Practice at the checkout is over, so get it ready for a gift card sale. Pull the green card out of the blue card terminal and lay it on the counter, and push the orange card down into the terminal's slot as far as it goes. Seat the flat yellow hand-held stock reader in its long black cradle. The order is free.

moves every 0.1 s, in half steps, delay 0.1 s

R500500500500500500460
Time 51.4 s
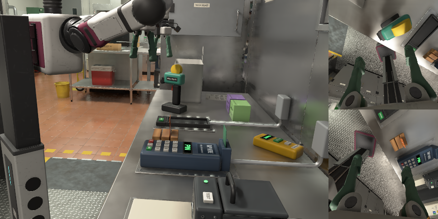C516 R483530497500600500566500425100e491491440 L498536587500600500566500425100e440499588

R511500512506502499460e496494498
R533500530516506496460e498496497
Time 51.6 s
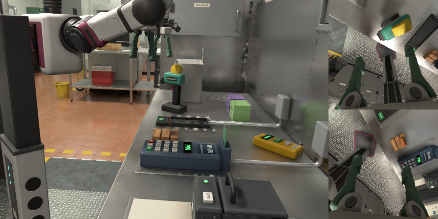C516 R484530498500600502566501425099e491491440 L498536587500600500566500425100e440499588

R559498547525512491460e517528509
R580496563533516488460
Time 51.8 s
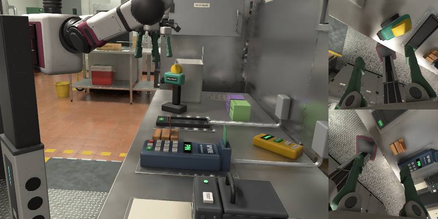C516 R490530503504599510562506422084e492493440 L498535587500600500566500425100e440499588

R598496566536520486460
R609496562535522485460
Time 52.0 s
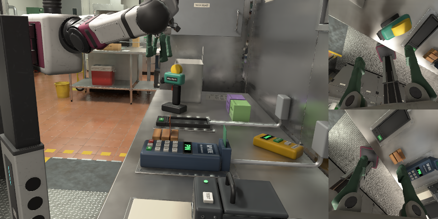C516 R501530510509597523557514419066e495498442 L498536587500600500566500425100e440499588

R613494553533524481460
R615494545530526480460
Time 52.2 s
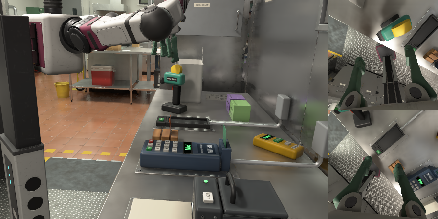C516 R513530515517593533551521416048e497503443 L498536587500600500566500425100e440499588

R620498533528526480460
R623502522525528479461
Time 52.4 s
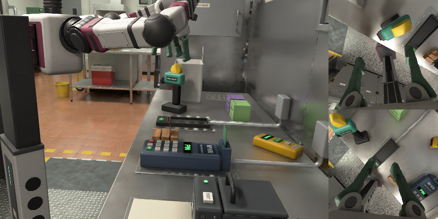C516 R526529519526588540544526414030e498507445 L498535587500600500566500425100e440499588

R625510509521528481500
R625516498519528480500
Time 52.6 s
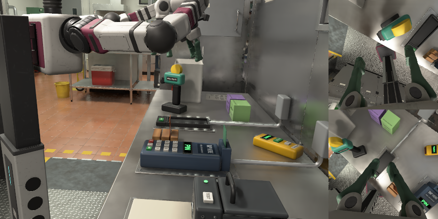C516 R540530520536582544537531412012e500511447 L498536587500600500566500425100e440499588

R621524486513530479500
R615530476510530481500
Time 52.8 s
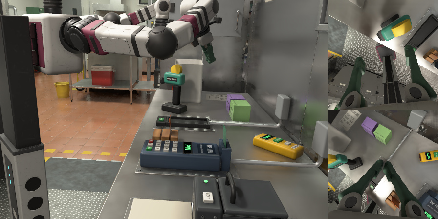C516 R553533519546577543530533410000e500515448 L498536587500600500566500425100e440499588

R610540467505530481500
R605548459499530482500
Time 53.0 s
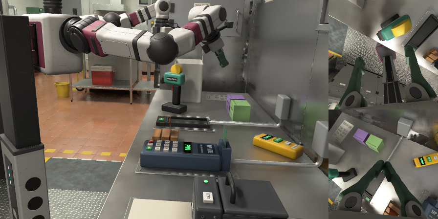C516 R565537515555573540522533408000e501519450 L498536587500600500566500425100e440499588

R596558450496528484500
R587566443494526485500
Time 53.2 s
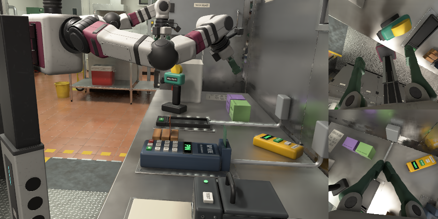C516 R576544510563571533514531406000e501523452 L498536587500600500566500425100e440499588

R577574438490524487500
R565580436487524489500
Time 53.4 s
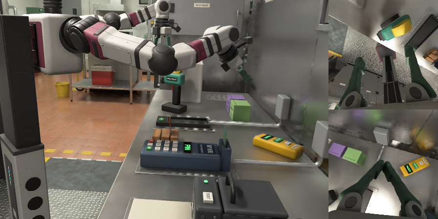C516 R585552503568569524507527404000e501527454 L498536587500600500566500425100e440499588

R552586434482522489500
R542590432479518491500
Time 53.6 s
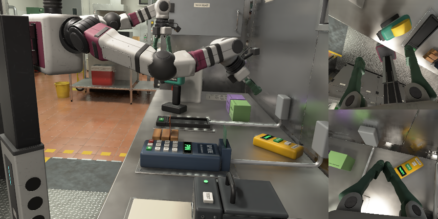C516 R591561496572568515500521402000e501532456 L498536587500600500566500425100e440499588

R531592434476516495500
R519592436476514498500
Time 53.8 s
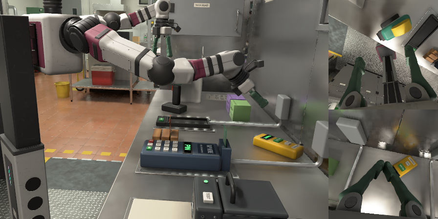C516 R594571489574567505495513401000e501535458 L498536587500600500566500425100e440499588

R509580447478510498500
R502560462484506500500
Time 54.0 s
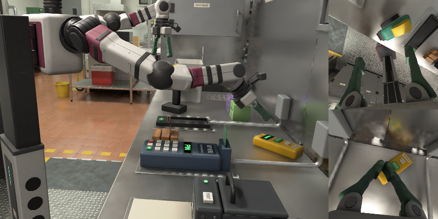C516 R596581483574567496491505401000e500539460 L498536587500600500566500425100e440499588

R499536478489502501500
R498514492496502500500
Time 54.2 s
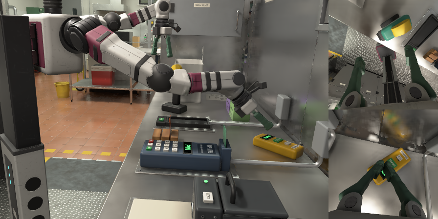C516 R596585480574567493490500400000e500540461 L498536587500600500566500425100e440499588

hold
hold
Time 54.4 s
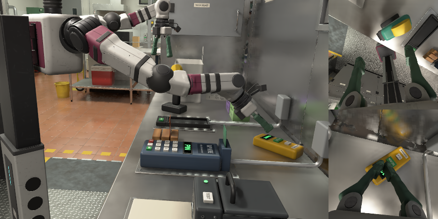C516 R595585480574567492490500401000e500540461 L498536587500600500566500425100e440499588

R500502500
R500510500
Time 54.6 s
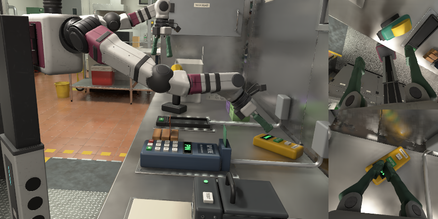C516 R595586480574567492489500401000e500540461 L498536587500600500566500425100e440499588

R501520502
R499524503
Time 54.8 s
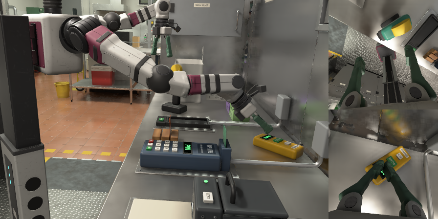C516 R596588480574567492489500401000e500541462 L498536587500600500566500425100e440499588

R499522503500498500500
R498512501
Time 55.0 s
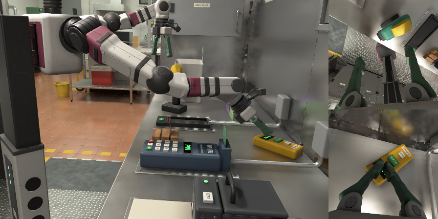C516 R596590480574567493490500400000e500542463 L498536587500600500566500425100e440499588

hold
hold
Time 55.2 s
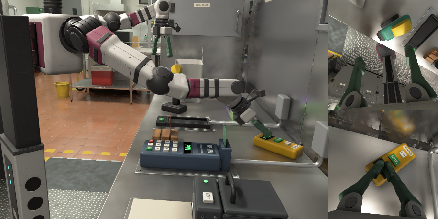C516 R595591480574567493490500400000e499542463 L498536587500600500566500425100e440499588

R500502500
hold
R498504501
